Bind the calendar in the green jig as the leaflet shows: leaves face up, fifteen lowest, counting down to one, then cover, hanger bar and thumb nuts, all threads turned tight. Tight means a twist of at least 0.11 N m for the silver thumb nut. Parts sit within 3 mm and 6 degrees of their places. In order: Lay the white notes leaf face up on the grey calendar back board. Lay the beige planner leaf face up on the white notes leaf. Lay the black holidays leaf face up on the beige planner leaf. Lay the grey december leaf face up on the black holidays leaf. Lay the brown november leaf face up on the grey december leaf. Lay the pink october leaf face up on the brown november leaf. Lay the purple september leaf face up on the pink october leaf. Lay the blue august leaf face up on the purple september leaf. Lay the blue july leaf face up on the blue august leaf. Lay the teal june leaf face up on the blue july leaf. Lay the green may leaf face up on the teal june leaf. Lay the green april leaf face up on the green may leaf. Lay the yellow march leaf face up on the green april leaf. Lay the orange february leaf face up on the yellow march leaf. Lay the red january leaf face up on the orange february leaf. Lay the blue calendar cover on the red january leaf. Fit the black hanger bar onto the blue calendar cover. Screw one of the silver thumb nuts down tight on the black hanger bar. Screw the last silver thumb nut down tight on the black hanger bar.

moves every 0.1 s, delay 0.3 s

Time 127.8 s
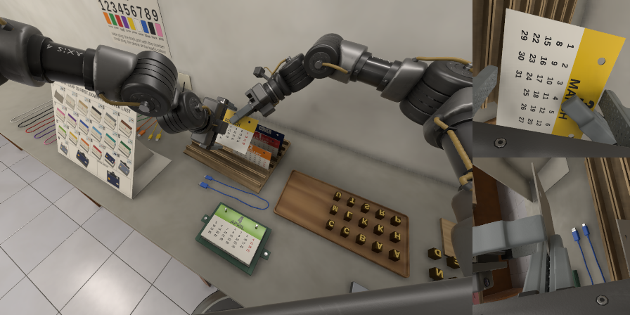C550 R498595362422559481538569561001e598550329 L495599361538570561536429560110e413521312 E494550

hold
hold
hold
hold
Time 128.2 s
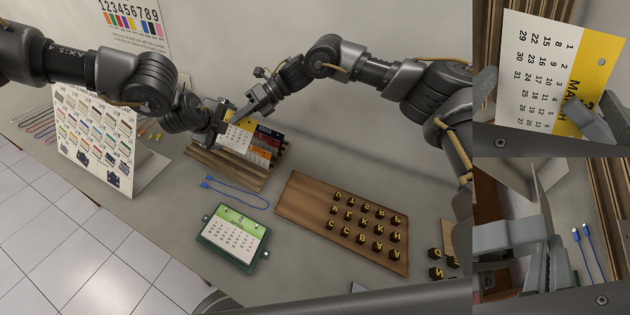C550 R498595362422559481538569561001e598550329 L494599361538570561536429560105e413521312 E494550

hold
R500500500500500501519 L500499500500500500504
hold
hold
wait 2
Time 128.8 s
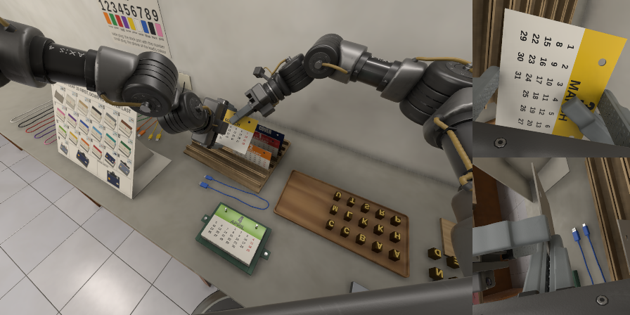C550 R498595362421559481538570561001e599550329 L494599361537570561537429560104e413521312 E494550

hold
R502499500 L500502498
R510493502 L496509491
R520486504501500499500 L493516481498500501500
R527484505505500496500 L492520466494500504500e506498501
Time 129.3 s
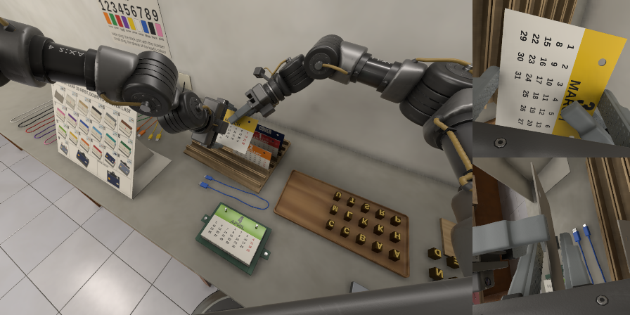C550 R498595362421559481537570561020e599551329 L495599361538570561536429560104e413521312 E494550

R528487504510500494500 L495521452489500507500e517487500
R522498501513501492500 L499516446486499509500e528481500
R513507498515501491500 L501515443484499510500e533479499
R505512497516501490500 L502512443483499510500e535480498
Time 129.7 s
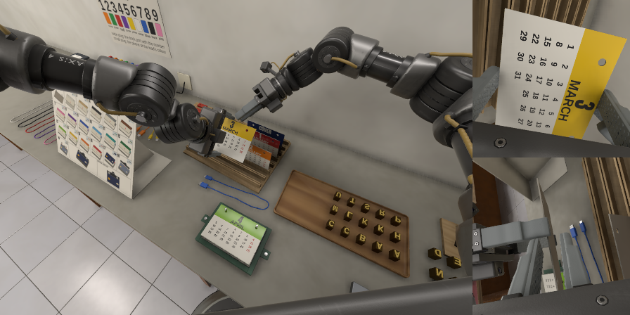C550 R506590364423562484540566564020e604545326 L492605352536574557538432563104e415521312 E494550

R503514497516500489500 L500513443483499511500e535483498
R502513497516500489500 L500512443483499511500e534487498
R503513497516501490500 L501511443483500511500e535489497
R504513496516501490500 L501511442483500510500e533494497
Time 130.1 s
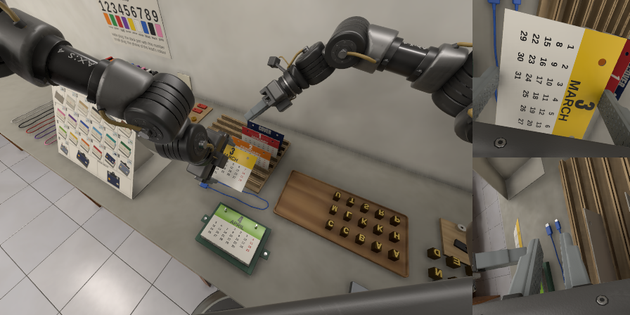C550 R510593364431572498547547575020e607541325 L492611330525588541544452576104e427514312 E494550

R504513497516501490500 L501511442483499510500e532498498
R503517497516501490500e495494502 L501514442483499510500e532505500
R503522497515501490500 L500517447484499510500e532511502
R502525498511500493500 L501520460488500507500e526517505
